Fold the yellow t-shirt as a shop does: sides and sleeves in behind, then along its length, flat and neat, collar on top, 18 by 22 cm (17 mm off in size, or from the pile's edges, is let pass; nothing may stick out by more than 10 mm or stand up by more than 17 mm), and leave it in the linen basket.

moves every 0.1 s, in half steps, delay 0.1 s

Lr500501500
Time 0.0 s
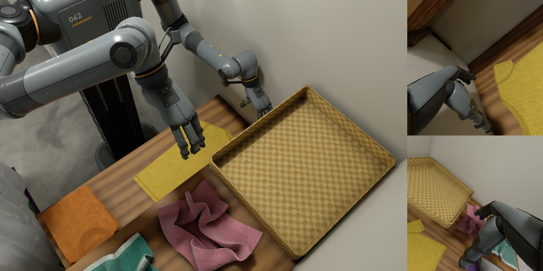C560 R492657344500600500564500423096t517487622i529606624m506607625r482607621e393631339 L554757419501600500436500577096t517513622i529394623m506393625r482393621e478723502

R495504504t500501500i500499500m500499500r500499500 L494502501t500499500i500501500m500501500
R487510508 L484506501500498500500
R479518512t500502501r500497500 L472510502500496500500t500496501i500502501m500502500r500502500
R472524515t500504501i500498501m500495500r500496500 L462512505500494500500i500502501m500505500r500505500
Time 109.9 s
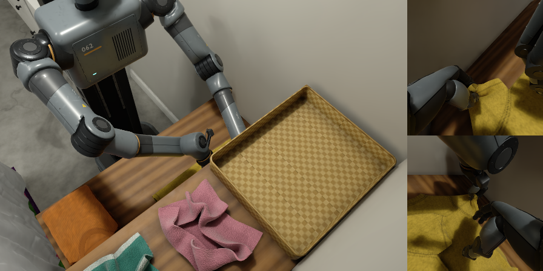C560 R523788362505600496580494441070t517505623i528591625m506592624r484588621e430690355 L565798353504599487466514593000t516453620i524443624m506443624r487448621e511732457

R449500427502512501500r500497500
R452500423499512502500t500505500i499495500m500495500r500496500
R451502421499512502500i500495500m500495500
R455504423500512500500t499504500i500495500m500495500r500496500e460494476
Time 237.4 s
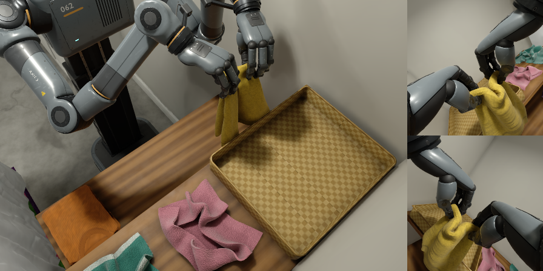C560 R515650376539590481576457452003t518537623i524557625m506557625r487549621e416680371 L528650387508590457466543584003t518462623i524443625m506442625r487449621e503699464

hold
hold
hold
hold
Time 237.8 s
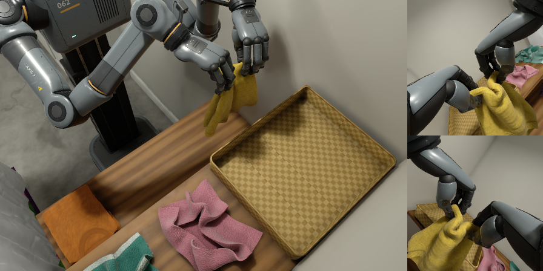C560 R517653373538591482577458452003t518537623i524557625m506557625r487549621e416680372 L531653384507590458466542584003t518462623i524443625m506442625r487449621e503699464

Li499515494
hold
hold
hold
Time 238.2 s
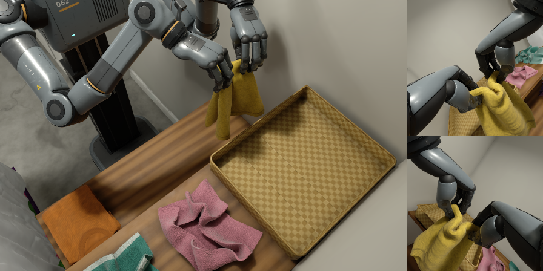C560 R515651376539590481577457452003t518537623i524557625m506557625r487549621e416680372 L528651387508590457466543584003t518462623i524443625m506442625r487449621e503699464

hold
hold
hold
hold
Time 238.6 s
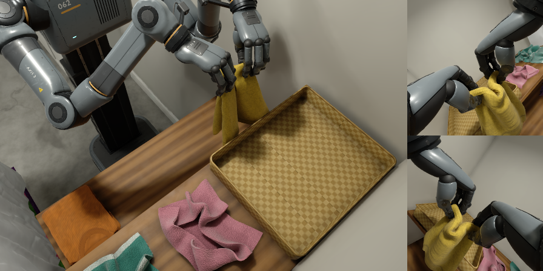C560 R517653374538591482577458452003t518537623i524557625m506557625r487549621e416680372 L530652385507590458466542584003t518462623i524443625m506442625r487449621e503699464

hold
hold
hold
hold
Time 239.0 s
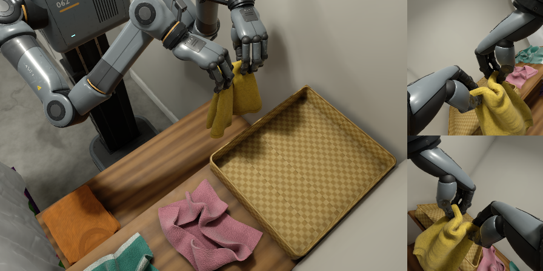C560 R516652374538590482577458452003t518537623i524557625m506557625r487549621e416680372 L529652386507590457466542584003t518462623i524443625m506442625r487449621e503699464

hold
hold
hold
hold
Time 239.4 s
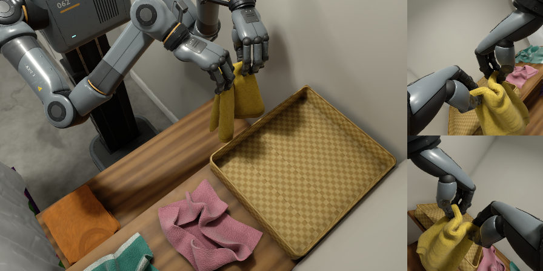C560 R516652374538590482577458452003t518537623i524557625m506557625r487549621e416680372 L529652386507590457466542584003t518462623i524443625m506442625r487449621e503699464

hold
hold
hold
hold
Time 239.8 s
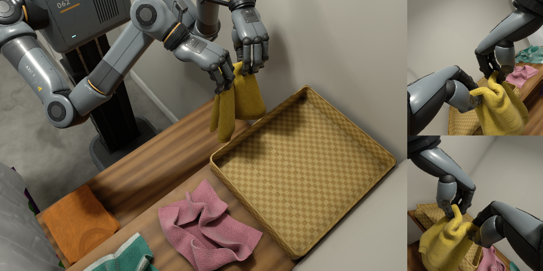C560 R516652374538591482577458452003t518537623i524557625m506557625r487549621e416680372 L530652385507590458466542584003t518462623i524443625m506442625r487449621e503699464

hold
hold
hold
hold
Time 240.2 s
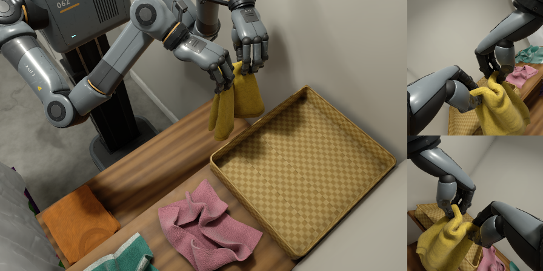C560 R516652374538591482577458452003t518537623i524557625m506557625r487549621e416680372 L529652386507590457466542584003t518462623i524443625m506442625r487449621e503699464

hold
hold
hold
hold
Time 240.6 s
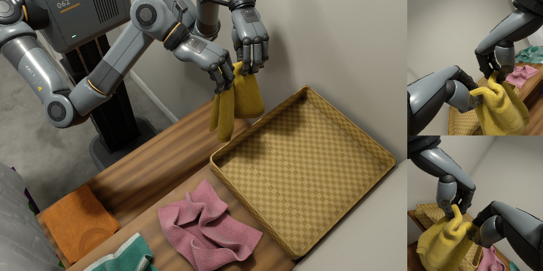C560 R516652374538591482577458452003t518537623i524557625m506557625r487549621e416680372 L529652386507590457466542584003t518462623i524443625m506442625r487449621e503699464

hold
hold
hold
hold
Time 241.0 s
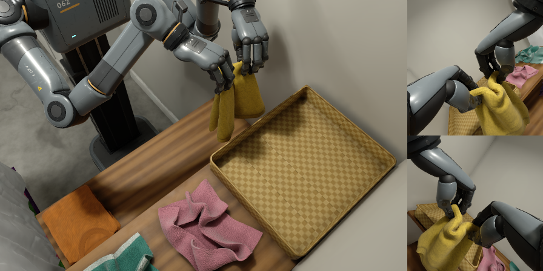C560 R516652374538591482577458452003t518537623i524557625m506557625r487549621e416680372 L529652386507590458466542584003t518462623i524443625m506442625r487449621e503699464

hold
hold
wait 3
B508500500
B522500500
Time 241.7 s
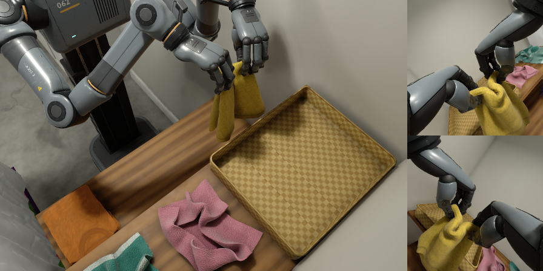C560 R516652374538590481577458452003t518537623i524557625m506557625r487549621e417680371 L529651385508590457466543584003t518462623i524443625m506442625r487449621e504699463

B536500500
B545500500
B547500500
B544500500
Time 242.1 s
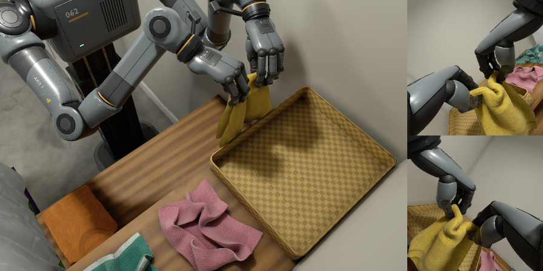C560 R528652359538591482577458452003t518537623i524557625m506557625r487549621e428680357 L542652371507590458466542584003t518462623i524443625m506442625r487449621e515699450

B535500500
B521500500
hold
hold
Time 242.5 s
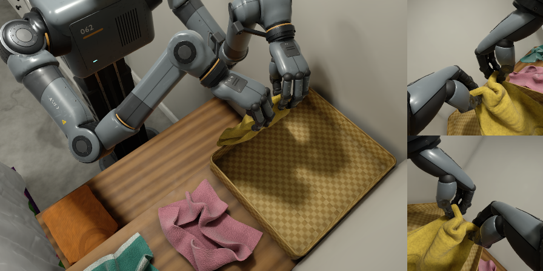C560 R536653350538591482577458451003t518537623i524557625m506557625r487549621e434680349 L550653361507591458466542584003t518462623i524443625m506442625r487449621e522699442

hold
hold
hold
hold
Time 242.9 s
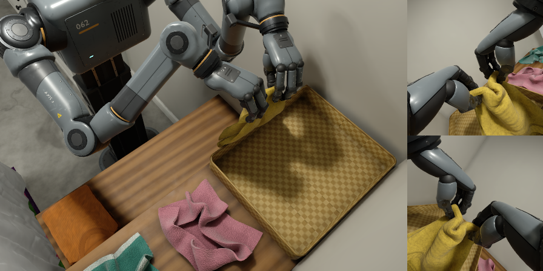C560 R533651354539590481577457452003t518537623i524557625m506557625r487549621e434680350 L547651365508590457466543584003t518462623i524443625m506442625r487449621e521699442

hold
hold
hold
hold
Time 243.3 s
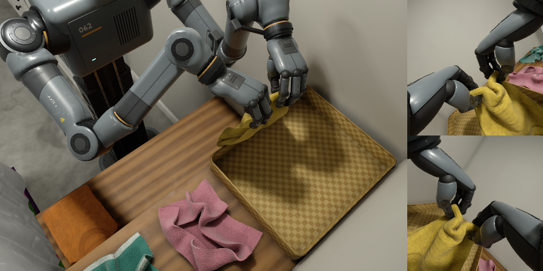C560 R534652352538591482577458452003t518537623i524557625m506557625r487549621e434680350 L548652364507590458466542584003t518462623i524443625m506442625r487449621e522699442

hold
hold
R498502503503498500500 L496502502
R488500516504498498500 L485500514499502504500
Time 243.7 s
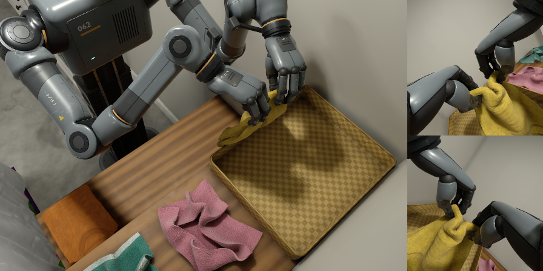C560 R534652353539591482577458452003t518537623i524557625m506557625r487549621e434680350 L547652364507590458466542584003t518462623i524443625m506442625r487449621e521699442

R478496531506496495500 L471496526498504506500
R474492540509496494500 L464492533496504505500
R470492545509494494500e492512501 L460492538497504508500
R468494544509494494500e482502487 L462494539497504508500
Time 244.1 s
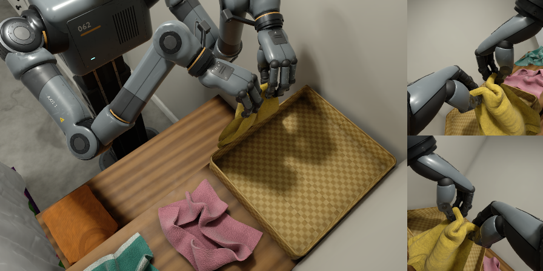C560 R529651361543590489577458452003t518537623i524556625m506557625r487549621e433684351 L540651371502589455466543584003t518462623i524443625m506442625r487449621e519701443

R471496541508496496500e485500487 L466494537498504506500
R471494536507498497500 L468494531500504507500
R478494531506498499500 L474494526
R485490521504498498500 L482490522499502504500e509498511
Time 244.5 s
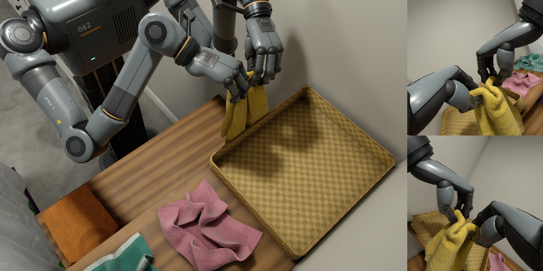C560 R523650369545589494577458451003t518537623i524556625m506557625r487549621e431684350 L533650377497589454466542584003t518462623i524443625m506442625r487449621e517703443

R495472511 L493472510e536476519
R504456498 L505454496e556456518
R513468485 L513466485e550460519
R518494478 L517494480e532482528
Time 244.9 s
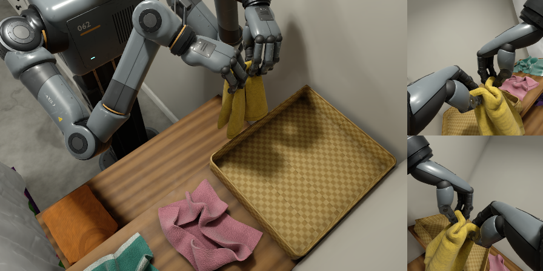C560 R523644369546589495576458451003t518537623i524556625m506557625r487549621e433681350 L533643378496589454466542584003t518462623i524443625m506442625r487449621e524698446

R509532487 L509532487e500518537
R497558500 L497558500
R485544514 L484544516
R481510523 L479510522
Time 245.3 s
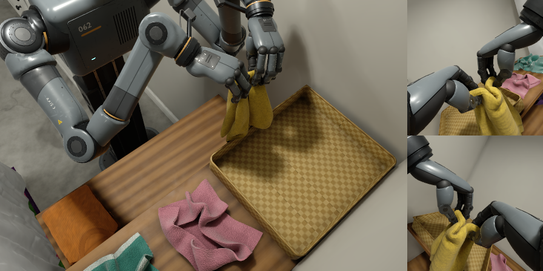C560 R524652368546589495577458451003t518537623i524556625m506557625r487549621e430686350 L534652377496589454466542584003t518462623i524443625m506442625r487449621e524702455

R488466516 L488466513
R503440500 L501440498
R514456483 L514456483
R519492477 L521490478
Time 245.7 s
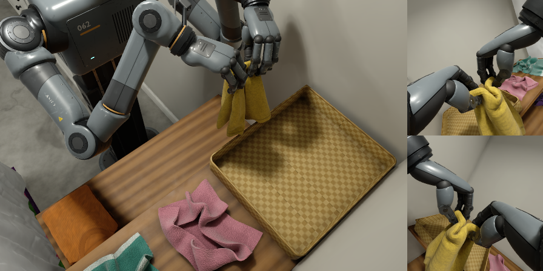C560 R523644370546589495576458452003t518537623i524556625m506557625r487549621e433682350 L533643378496589454466542584003t518462623i524443625m506442625r487449621e527697452

R509532487 L509532487
R496558502 L496558502
R486542517 L486544517
R482514522 L482514522
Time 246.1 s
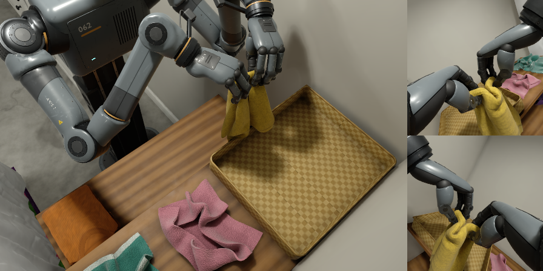C560 R524652368546589495577458451003t518537623i524556625m506557625r487549621e430686351 L534651377496589454466542584003t518462623i524443625m506442625r487449621e524702456

R489502515 L489502515
R498502503
hold
R502500497 L501500496
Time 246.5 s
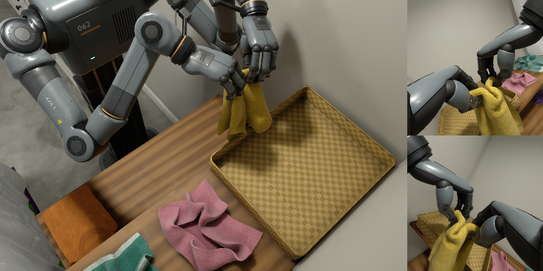C560 R522652370546589495577458451003t518537623i524556625m506557625r487549621e430687351 L533652379496589454466542584003t518462623i524443625m506442625r487449621e524702456

R504498495 L502498494
R506498492 L506498492
R513498485 L513498485
R519500477 L519500477
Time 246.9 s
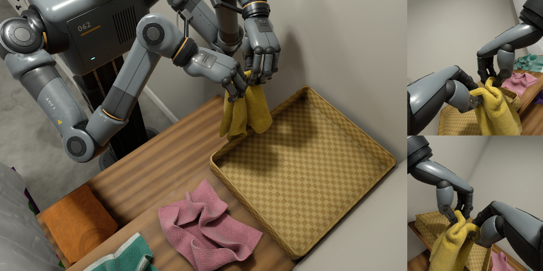C560 R524652368546589495577458451003t518537623i524556625m506557625r487549621e430686351 L534651377496589454466542584003t518462623i524443625m506442625r487449621e525702456

R524502470 L525502469
R527502465 L527502465
R529500464 L529500464
R527500465 L527500465
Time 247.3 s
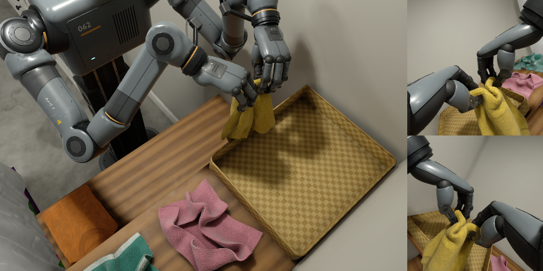C560 R529652362546589495577458451003t518537623i524556625m506557625r487549621e430685350 L539652370496589454466542584003t518462623i524443625m506442625r487449621e526700454

R525500469 L527500470
R523500472e501486491 L524500473
R519500477 L518500478
R513498485 L512500484
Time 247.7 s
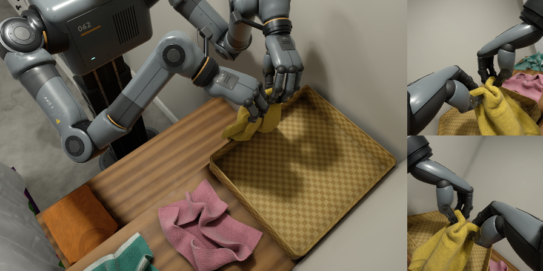C560 R535652355546589495577458451003t518537623i524556625m506557625r487549621e431682348 L545652363496589454467542585003t518462623i524443625m506442625r487449621e527697451

R506498492 L506500492
hold
R499500502 L499498502498498499500
hold
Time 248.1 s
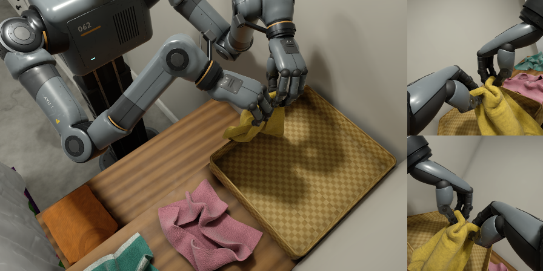C560 R536652353546589495577458451003t518537623i524556625m506557625r487549621e431682348 L546652362496589454466542584003t518462623i524443625m506442625r487449621e528696450

hold
hold
hold
hold
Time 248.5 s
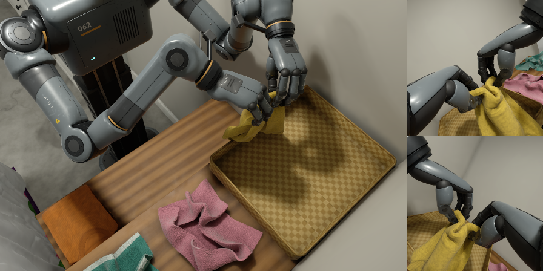C560 R536652354546589495577458451003t518537623i524556625m506557625r487549621e431682348 L546652362496589454466542584003t518462623i524443625m506442625r487449621e528697450

hold
hold
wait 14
Le489506485
Le473512466
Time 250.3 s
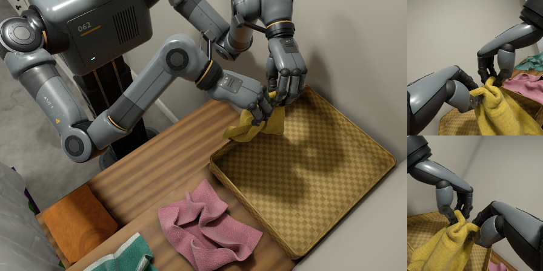C560 R536652354546589495577458451003t518537623i524556625m506557625r487549621e431682348 L546652362496589454466542584003t518462623i524443625m506442625r487449621e527697450

L498500499e462514453
Le459510451
Le461508452
Le472504467
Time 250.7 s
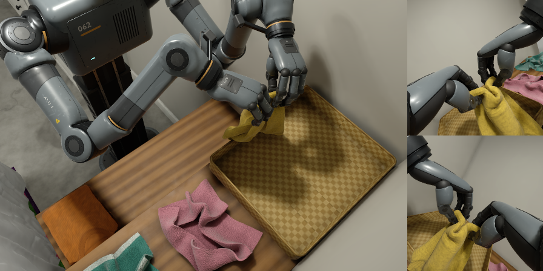C560 R536652353546589495577458451003t518537623i524556625m506557625r487549621e431682348 L546652362496588453466543584003t518462623i524443625m506442625r487449621e518700439

L500502500
hold
hold
hold
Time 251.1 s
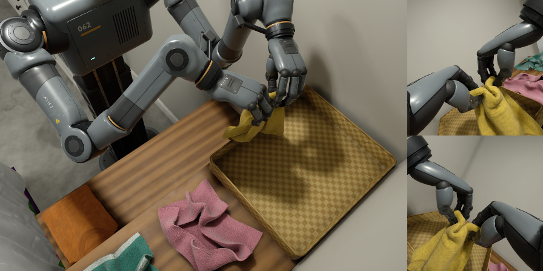C560 R536652354546589495577458451003t518537623i524556625m506557625r487549621e431682348 L546652362496589454466542584003t518462623i524443625m506442625r487449621e517700437

hold
hold
B498500500
B488500500
B472500500
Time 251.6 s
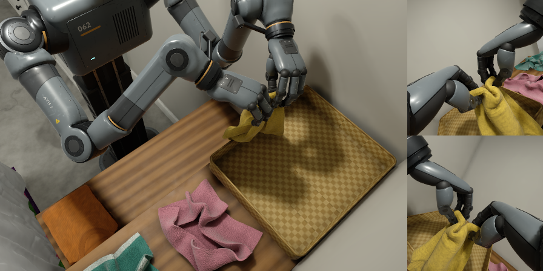C560 R536652354546589495577458451003t518537623i524556625m506557625r487549621e430682350 L546652362496589454466542584003t518462623i524443625m506442625r487449621e516700439

B457500500
B448500501
B445500501
B448500501
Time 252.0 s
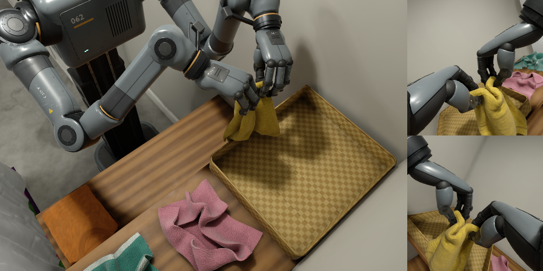C560 R525653367546589496577458451003t518537623i524556625m506557625r487549621e417682366 L535653376496589454466542584003t518462623i524443625m506442625r487449621e502700455

B457500500
B472500500
hold
hold
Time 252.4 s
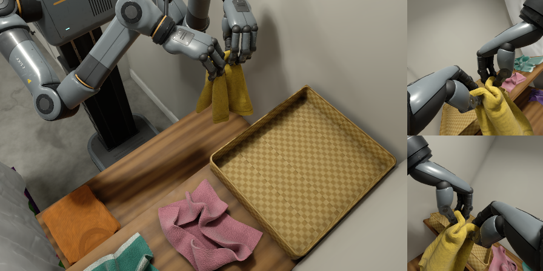C560 R511651384546588494576457452003t518537623i524556625m506557625r487549621e409682376 L521651392497588453466543583003t518462623i524443625m506442625r487449621e494700465

hold
hold
hold
hold
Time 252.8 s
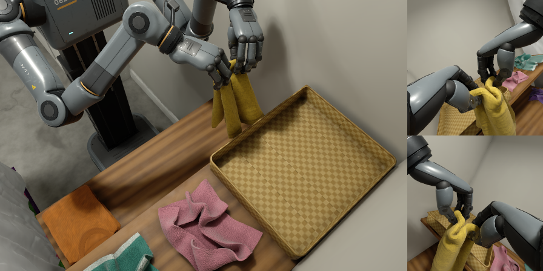C560 R514653379546589495577458451003t518537623i524556625m506557625r487549621e409682375 L525653388496589454466542584003t518462623i524443625m506442625r487449621e495700464

hold
hold
hold
hold
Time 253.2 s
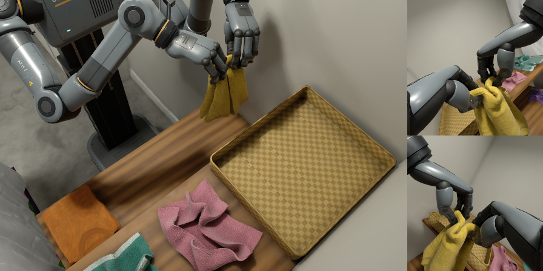C560 R513652381546589495577458452003t518537623i524556625m506557625r487549621e409682375 L524652389497589454466542584003t518462623i524443625m506442625r487449621e494700465

hold
hold
hold
hold
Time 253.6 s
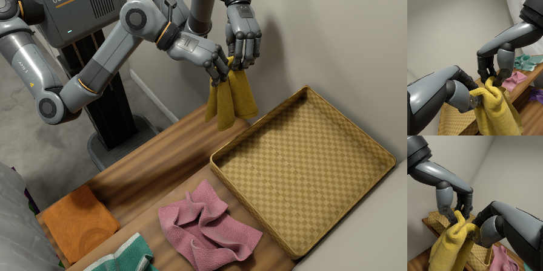C560 R513652381546589495577458452003t518537623i524556625m506557625r487549621e409682375 L523652390497589454466543584003t518462623i524443625m506442625r487449621e494700465

hold
hold
hold
hold
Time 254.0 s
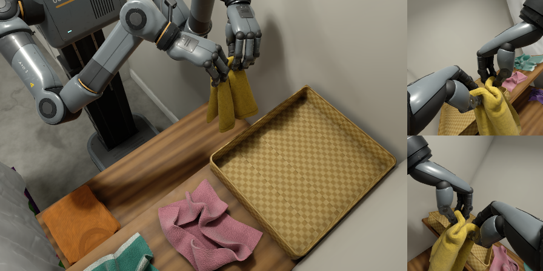C560 R514652380546589495577458451003t518537623i524556625m506557625r487549621e409682375 L524652389496589454466542584003t518462623i524443625m506442625r487449621e494700465

hold
hold
hold
hold
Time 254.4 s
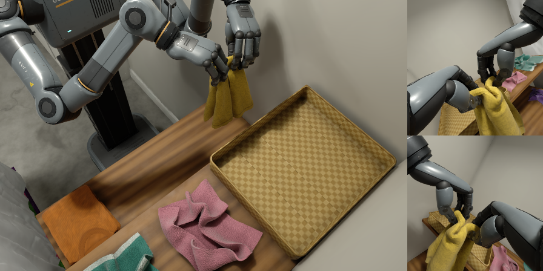C560 R513652381546589495577458452003t518537623i524556625m506557625r487549621e409682375 L524652389496589454466542584003t518462623i524443625m506442625r487449621e494700465

hold
hold
hold
hold
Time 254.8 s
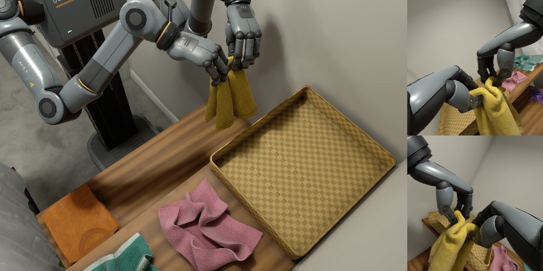C560 R513652381546589495577458452003t518537623i524556625m506557625r487549621e409682375 L524652389496589454466542584003t518462623i524443625m506442625r487449621e494700465

hold
hold
hold
hold
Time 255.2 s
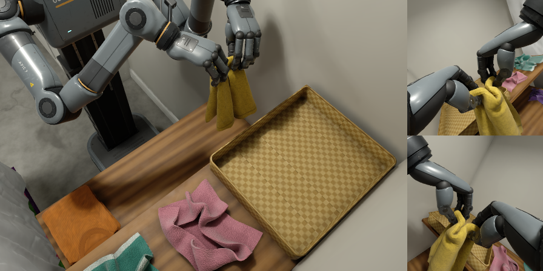C560 R514652381546589495577458452003t518537623i524556625m506557625r487549621e409682375 L524652389496589454466542584003t518462623i524443625m506442625r487449621e494700465

hold
hold
hold
hold
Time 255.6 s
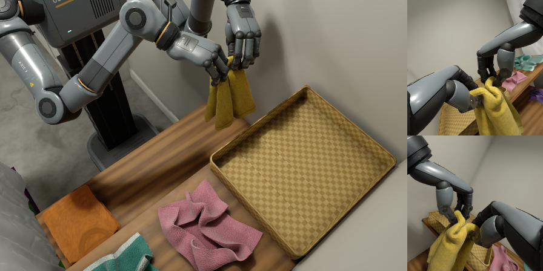C560 R513652381546589495577458452003t518537623i524556625m506557625r487549621e409682375 L524652389496589454466542584003t518462623i524443625m506442625r487449621e494700465

hold
hold
hold
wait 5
R497500500499502502500 L502500501501498498500
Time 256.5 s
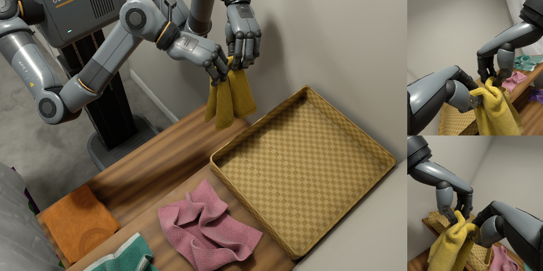C560 R514652381546589495577458452003t518537623i524556625m506557625r487549621e409682375 L524652389496589454466542584003t518462623i524443625m506442625r487449621e494700465

R496502499499506502500 L500502503501494498500
R496502499497506500500 L502502504501494498500
R496502499497506500500 L503502502500494497500
R497502498499506502500 L503502502501494496500
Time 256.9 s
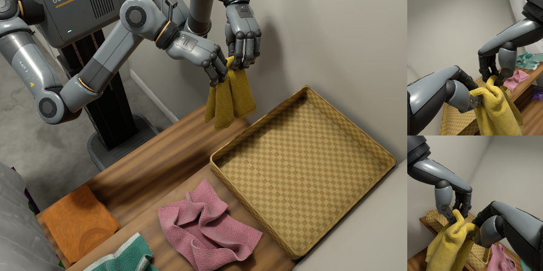C560 R513653380545589492575458449003t518537623i524556625m506557625r487549621e409682375 L524652390500589454463543583003t518462623i524443625m506442625r487449621e494700465

R497500498499504502500
R497500498499502502500 L500502503501496498500
R497500500499502502500
hold
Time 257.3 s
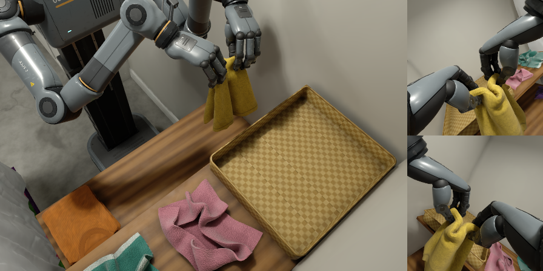C560 R512653380544589490574458447003t518537623i524556625m506557625r487549621e409681375 L525653390502589455461543582003t518462623i524443625m506442625r487449621e494701466

L500498500
hold
R500500500
hold
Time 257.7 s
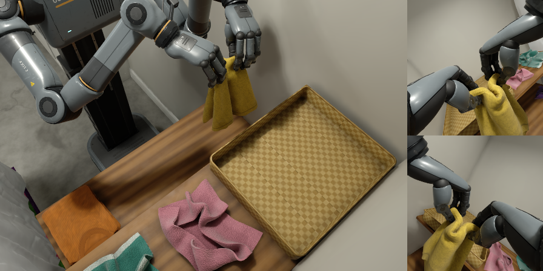C560 R512653380543589490574458447003t518537623i524556625m506557625r487549621e409681375 L525653390502589455461543582003t518462623i524443625m506442625r487449621e494701466

B507500500
B519500500
B533500500
B544500500
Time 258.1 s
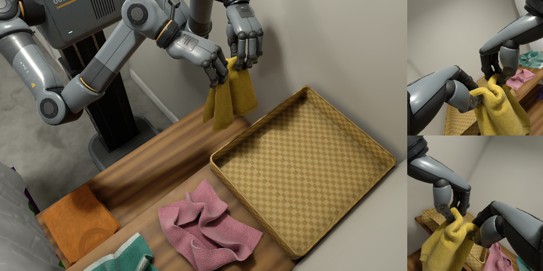C560 R515652376544589489574457448003t518537623i524556625m506557625r487549621e414681370 L528652386503589454461543581003t518462623i524443625m506442625r487449621e499701460

B551500499
B551500499
B546500500
B537500500
